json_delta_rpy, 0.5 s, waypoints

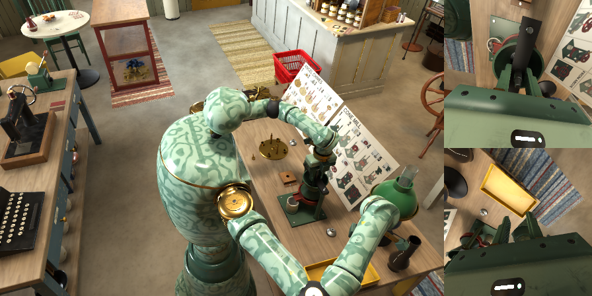R 388 -387 276, -1 0 -100, -64 -77 0, 34. L 450 -28 208, -1 0 -100, 100 0 -1, 28. Base. Camera -99 -722 1174, 16 70 -69, 96 -26 -4

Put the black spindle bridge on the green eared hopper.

{"left": {"position": {"x": 0.1, "y": 0.4, "z": 0.8}, "rotation": {"roll": -0.1, "pitch": -0.1, "yaw": 0.0}, "grip": 0.38}, "base": {"forward": 0.1, "left": -0.1, "turn_left": 0.0}}
